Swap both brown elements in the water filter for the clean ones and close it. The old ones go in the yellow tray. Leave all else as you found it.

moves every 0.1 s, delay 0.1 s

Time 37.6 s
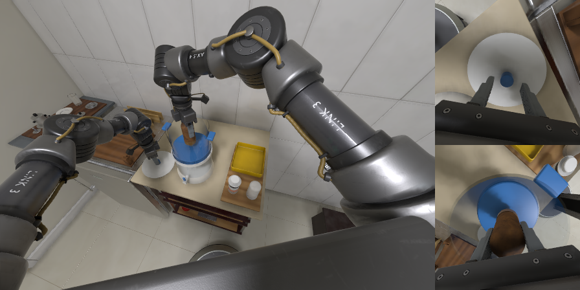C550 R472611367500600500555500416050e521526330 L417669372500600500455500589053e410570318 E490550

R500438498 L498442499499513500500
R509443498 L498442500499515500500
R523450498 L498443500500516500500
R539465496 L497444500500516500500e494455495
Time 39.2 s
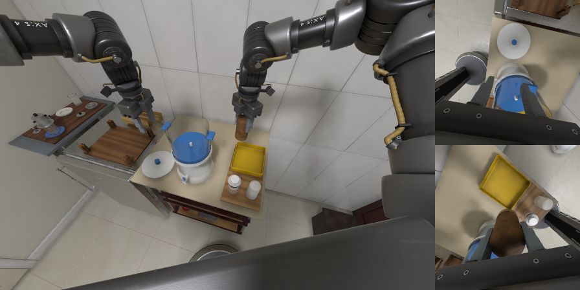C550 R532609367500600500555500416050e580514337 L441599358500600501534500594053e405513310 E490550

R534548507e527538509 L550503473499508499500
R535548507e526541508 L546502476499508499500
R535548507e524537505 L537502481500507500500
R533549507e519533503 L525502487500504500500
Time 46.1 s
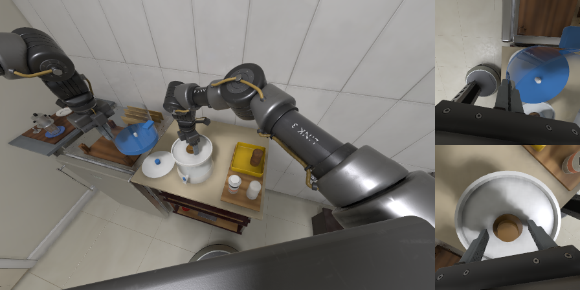C550 R472640367500600500555500416076e520548334 L400605351500600500545500589002e380517296 E490550

hold
hold
hold
R500499499500500500460
R501499499500500500460
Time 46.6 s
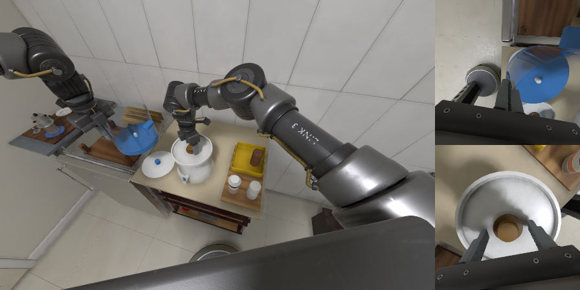C550 R472640367500600500555500416076e520548334 L400604351500600500545500589002e380517296 E490550

R501499500500500500460
R501500500500500500460
R500500499500500500460
R500500499500500500490
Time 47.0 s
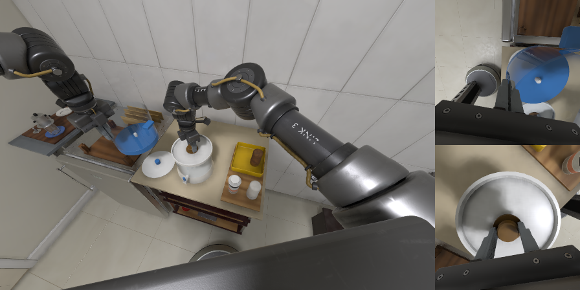C550 R472640368500600500555500416039e520548334 L400604351500600500545500589002e380517296 E490550

R500500499500500500490
R500500499500500500490
R500497499
R501485499
R501470500
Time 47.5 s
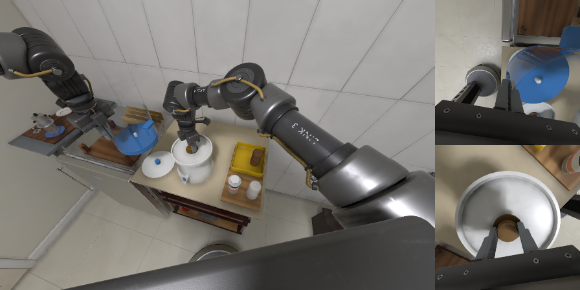C550 R472639367500600500555500416039e520548334 L400605351500600500545500589002e380517296 E490550

R501456500
R500448499
R501445499
R503447498
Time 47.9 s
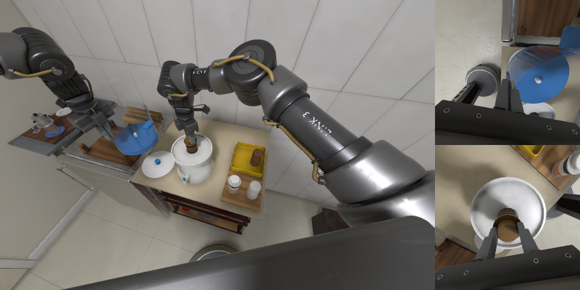C550 R472619368500600500555500416039e522534333 L400604351500600500545500589002e380517296 E490550

R517457497
R533468495e540464507
R549482494
R558492493
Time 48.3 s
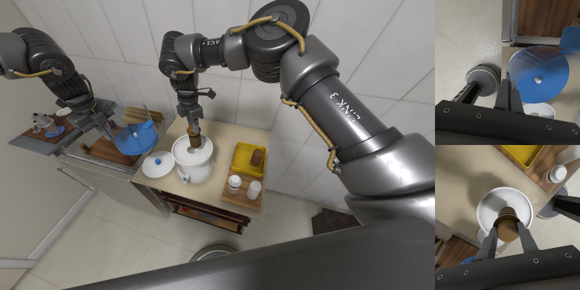C550 R483606366500600501555500416039e536521335 L401605351500600500545500589002e380517296 E490550

R561499492
R560501493
R556508495
R553516499
